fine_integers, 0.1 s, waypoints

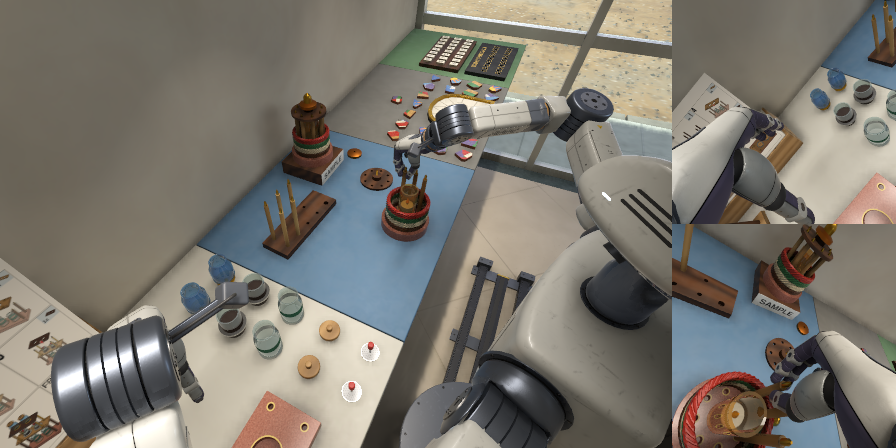R 553 -213 170, 1 -3 -100, 100 -8 1, 6, tips 15 35 124, 24 55 126, 7 55 126, -10 41 63, -21 40 57. L 411 471 329, 0 0 -100, -100 0 0, 96, tips 15 12 123, 21 -106 124, 4 -106 125, -13 -107 122, -28 -104 102. Base. Camera 122 426 792, 51 -44 -74, -68 -73 -3
55338,-21335,17007,22833,21138,-252,563,1531,3464,12448,2390,5531,12570,656,5522,12579,-1011,4062,6347,-2111,3966,5748,41112,47073,32940,-22210,22215,5,9600,1500,1196,12309,2111,-10565,12424,396,-10618,12530,-1256,-10691,12154,-2816,-10436,10223,0,0,0

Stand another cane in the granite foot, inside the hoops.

55454,-21415,16507,22838,21137,-255,191,1538,3699,12403,2357,5402,12531,651,5386,12526,-1050,4084,6285,-2071,3968,5762,41109,47074,32936,-22206,22218,5,9600,1500,1196,12309,2111,-10564,12424,396,-10618,12530,-1256,-10691,12154,-2815,-10436,10223,25,-75,-7
